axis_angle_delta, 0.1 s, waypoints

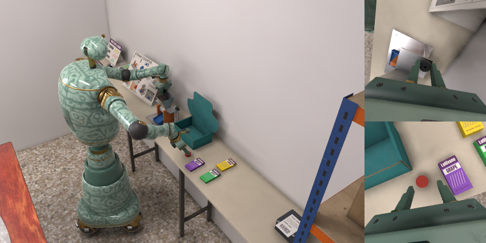R 383 -477 60, 48 -9 -87, -17 -99 1, 59. L 525 5 143, 0 -2 -100, 98 20 0, 26. Base. Camera -442 -1697 1344, 44 68 -59, 84 -55 0

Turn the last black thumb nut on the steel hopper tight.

right position: -0.1 0.0 0.0; rotation: 0.37 0.58 0.73 0.1
left position: 0.0 0.0 0.0; rotation: -0.11 -0.09 0.99 0.7; gripper: 1.4
base: 0.0 0.0 0.0
